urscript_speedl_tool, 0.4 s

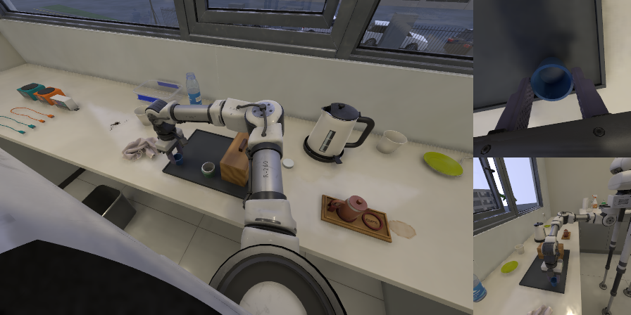R -258 549 482, -1 100 0, -35 0 -94, 44. Base. Camera 599, 0 75 66, 100 0 0

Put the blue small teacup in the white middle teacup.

speedl(in_tool([0.061, 0.003, -0.115, 0.00, 0.00, 0.00]), a=5)
rq_move(175)
set_base([0.000, 0.000, 0.000])
